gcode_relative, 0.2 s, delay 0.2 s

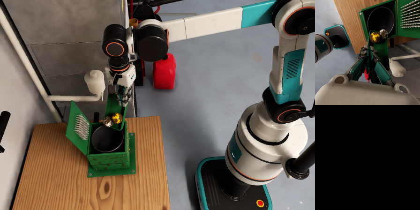R 647 -16 292, 0 0 -100, 88 -47 0, 2. Camera 578 556 968, -5 -62 -78, -100 8 0

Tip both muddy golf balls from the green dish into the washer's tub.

G91 G1 X9.4 Y16.7 Z2.1 A-7.2 B3.7 C-0.3 S0.0
